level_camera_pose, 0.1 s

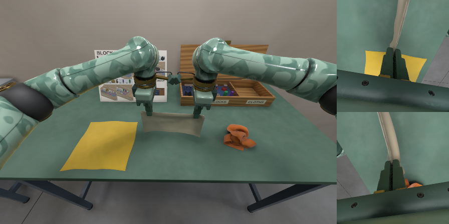R 106 321 332, -1 100 1, 8 0 100, 3. L -73 322 346, -1 100 -1, -8 -1 -100, 3. Base. Head 0 43. Camera 1344, 0 68 73, 100 0 0
R526580333499600501508500600003 L482581337499600499492499400003 B500500500 E500500

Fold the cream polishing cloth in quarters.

R527580333499600501508499600001 L482581337499600499492499400002
